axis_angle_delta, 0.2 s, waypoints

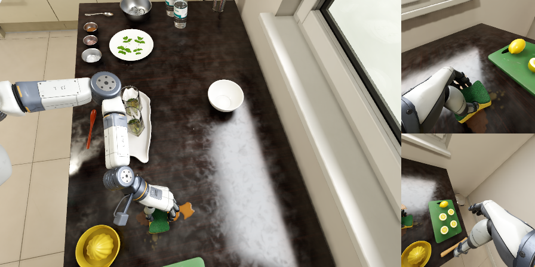R 528 18 373, 0 0 -100, 100 0 0, 96, tips 15 -12 123, 21 106 124, 4 106 125, -13 107 122, -28 104 102. L 526 230 30, 25 -33 -91, -80 -61 1, 42, tips 17 -13 125, 21 -70 126, 4 -70 125, -12 -65 122, -28 -66 109. Camera 584 231 774, -15 39 -91, 82 56 10

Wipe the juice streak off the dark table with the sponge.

right position: 0.0 0.0 0.0
left position: 2.1 2.1 -0.2; rotation: 0.84 -0.21 0.49 0.4; gripper: 2.7; thumb: -0.2 -0.8 0.0; index: 0.0 0.1 -0.1; middle: 0.0 0.0 0.0; ring: 0.0 0.2 -0.1; little: 0.0 0.0 0.0
